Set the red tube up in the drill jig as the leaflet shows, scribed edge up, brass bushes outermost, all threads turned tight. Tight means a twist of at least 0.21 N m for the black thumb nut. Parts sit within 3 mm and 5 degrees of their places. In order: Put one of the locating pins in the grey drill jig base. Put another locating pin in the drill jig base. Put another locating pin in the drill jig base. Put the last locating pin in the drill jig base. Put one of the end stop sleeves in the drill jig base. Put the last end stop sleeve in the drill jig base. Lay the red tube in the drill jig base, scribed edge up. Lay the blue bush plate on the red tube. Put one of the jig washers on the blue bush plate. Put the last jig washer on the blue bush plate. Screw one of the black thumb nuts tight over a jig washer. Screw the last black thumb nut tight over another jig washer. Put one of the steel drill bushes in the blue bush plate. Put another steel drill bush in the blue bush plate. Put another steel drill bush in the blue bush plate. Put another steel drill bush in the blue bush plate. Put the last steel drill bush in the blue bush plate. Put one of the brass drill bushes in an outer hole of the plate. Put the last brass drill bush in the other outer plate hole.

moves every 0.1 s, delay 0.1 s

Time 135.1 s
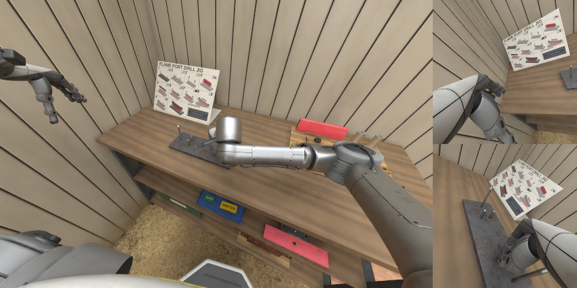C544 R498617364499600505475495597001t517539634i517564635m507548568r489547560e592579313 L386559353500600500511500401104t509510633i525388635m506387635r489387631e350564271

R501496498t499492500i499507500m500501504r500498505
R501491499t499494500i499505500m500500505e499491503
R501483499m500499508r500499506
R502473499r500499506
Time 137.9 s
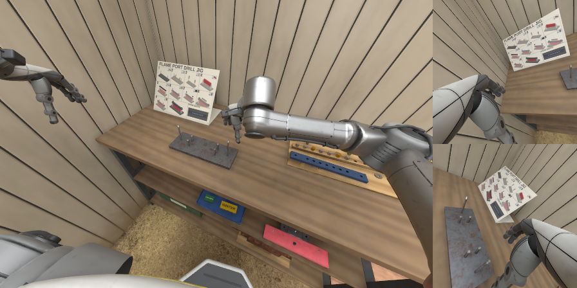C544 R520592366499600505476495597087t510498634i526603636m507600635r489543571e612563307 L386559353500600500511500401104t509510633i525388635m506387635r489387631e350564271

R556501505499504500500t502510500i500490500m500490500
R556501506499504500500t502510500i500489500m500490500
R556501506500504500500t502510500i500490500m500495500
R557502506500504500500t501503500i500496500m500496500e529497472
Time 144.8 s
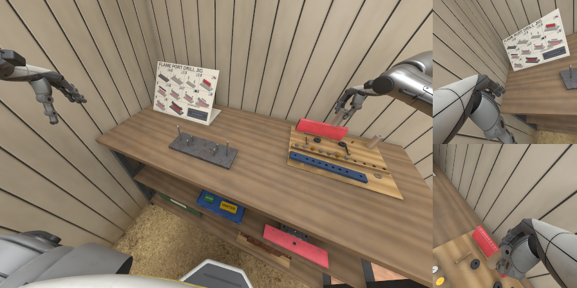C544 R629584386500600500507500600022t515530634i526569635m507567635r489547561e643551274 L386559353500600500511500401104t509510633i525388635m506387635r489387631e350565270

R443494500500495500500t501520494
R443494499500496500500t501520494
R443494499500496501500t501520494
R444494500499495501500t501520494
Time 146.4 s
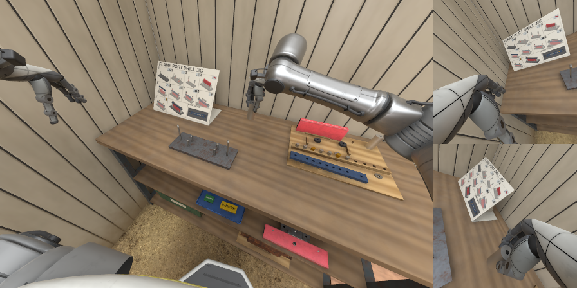C544 R532576387500600499479500598022t515530634i526569635m507567635r489547561e607549310 L386559353500600500511500401104t509510633i525388635m506387635r489387631e350565270

R444494500501496500500t500520494e459493520
R444494499501496501500t500520494e458492518
R445494499500496501500t500520494e457492516
R445493499501496500500t500520494
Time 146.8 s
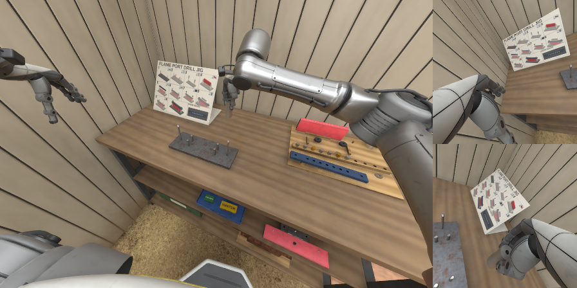C544 R508574388500600499473501596022t515530634i526569635m507567635r489547561e590545318 L386559353500600500511500401104t509510633i525388635m506387635r489387631e350564270

R445494499501496500500t500520494
R445495499501497501500t500520494
R445494499501497501500t500520494
R445494499501497500500t500520494
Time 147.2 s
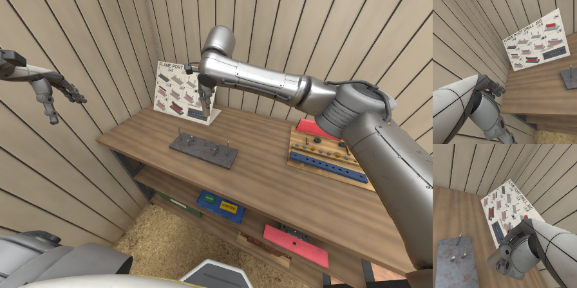C544 R484573388500600499468501595022t515530634i526569635m507567635r489547561e570543322 L386560353500600500511500401104t509510633i525388635m506387635r489387631e350565270

R445494499501497500500t500520494
R447497499t500520494e445492498
R452501499501499501500t500520494e451494495
R466507499t500520494
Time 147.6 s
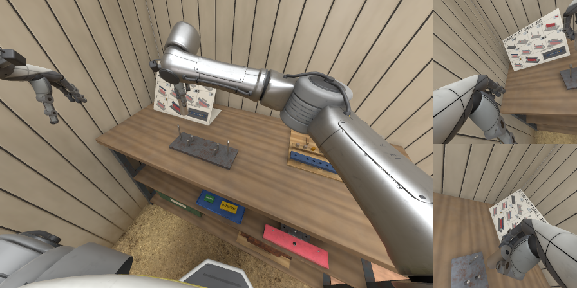C544 R461572388501600499465501594022t515530634i526569635m507567635r489547561e548539322 L386559353500600500511500401104t509510633i525388635m506387635r489387631e351564271

R481511499t500520494
R494509499t500520494
Rt500520494m499491497
Rt500520494
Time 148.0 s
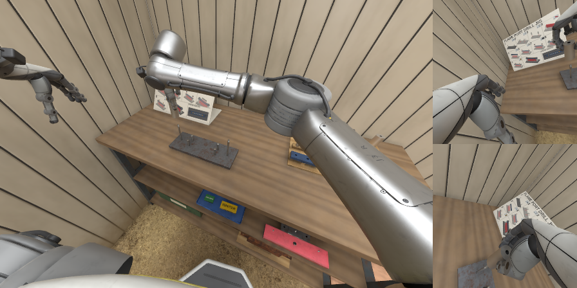C544 R456575388500600500465500594022t515530634i526569635m507567635r489547561e543541321 L386559353500600500511500401104t509510633i525388635m506387635r489387631e351564270

Rt500520494
Rt500520494
Rt500520494
Rt500520494
R502498498t500520494
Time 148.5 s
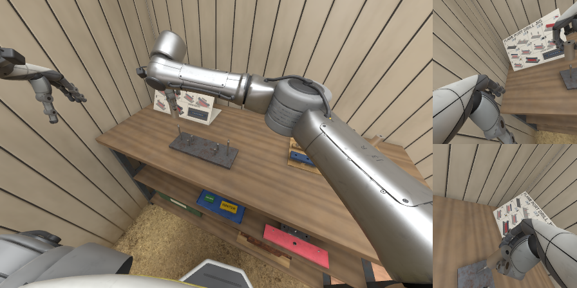C544 R456575389500600500465500594022t515530634i526569635m506567635r489547561e543541321 L386559353500600500511500401104t509510633i525388635m506387635r489387631e351564270

Rt500520494
Rt500520494
Rt500520494
Rt500520494
Rt500520494
Rt500520494
Rt500520494i498489497
Rt500520494m500491496
Rt499520494
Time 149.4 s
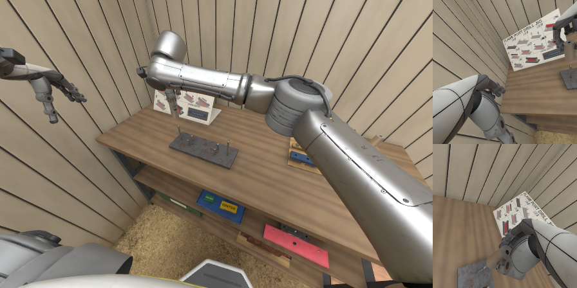C544 R456575388500600500465500594022t515530634i526569635m506567635r489547561e543541321 L386559353500600500511500401104t509510633i525388635m506387635r489387631e351564271

R502501499t499520494
R502507499t499520494
R503514498501500499500t499520494
R502518498t499520494
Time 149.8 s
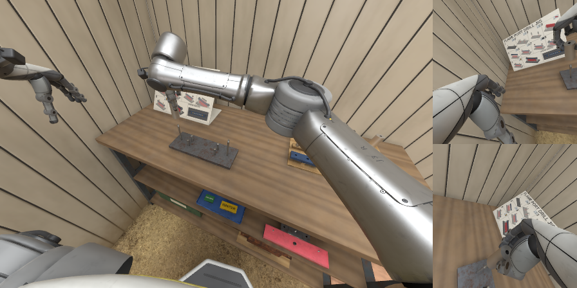C544 R456578389500600500465500594022t515530634i526569635m506567635r489547561e544543322 L386559353500600500511500401104t509510633i525388635m506387635r489387631e351564271

R501518498t499520494
R501513498t499520494
R501509498t499520494
R501506498t499520494
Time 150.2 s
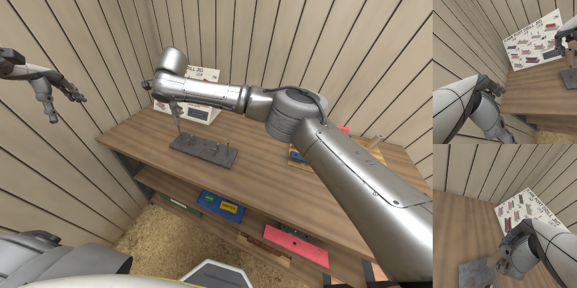C544 R457585388501600501465500594022t515530634i526569635m506567635r489547561e545547322 L386559353500600500511500401104t509510633i525388635m506387635r489387631e351564270

R501505498t499520494
R501505498t499520494
R501504499t499520494
R501502499t499520494
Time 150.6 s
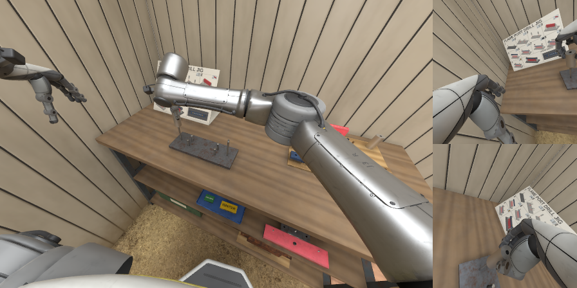C544 R457588388501600501465500594022t515530634i526569635m507567635r489547561e545549322 L386559353500600500511500401104t509510633i525388635m506387635r489387631e351564271

Rt499520494
Rt499520494
R501498498t499520494
R501502498t499520494
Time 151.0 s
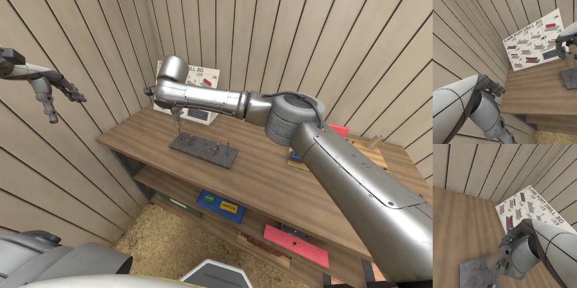C544 R457588388501600501465500594022t515530634i526569635m507567635r489547561e545549322 L386559353500600500511500401104t509510633i525388635m506387635r489387631e351564271

R501510498t499520494m500492497
R501519498t499520494
R501529498t499520494
R501533499t499520494e499512499
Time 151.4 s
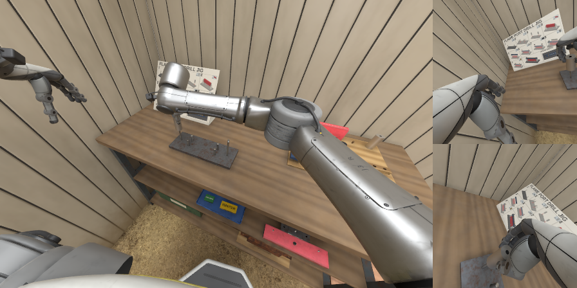C544 R457596388501600501465500594022t515530634i526569635m507567635r489547561e545554322 L386559353500600500511500401104t509510633i525388635m506387635r489387631e351564271

R501533499t498520494e499506499
R501529498t498520494i498488496e497508499
R501522498t498520494e497506499
R501513499t498520494e497501499
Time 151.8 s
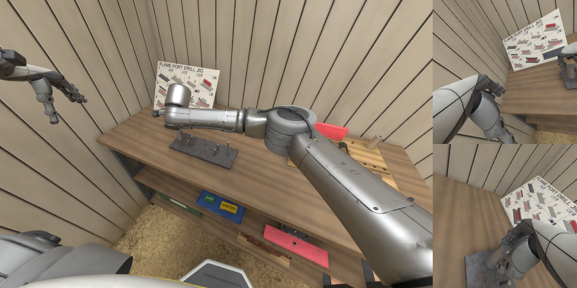C544 R457610388501600501465500594022t515530634i526569635m507567635r489547561e545557322 L386559353500600500511500401104t509510633i525388635m506387635r489387631e351564270

R501504499t498520494e496498500
Rt498520494
Rt498520494
Rt498520494
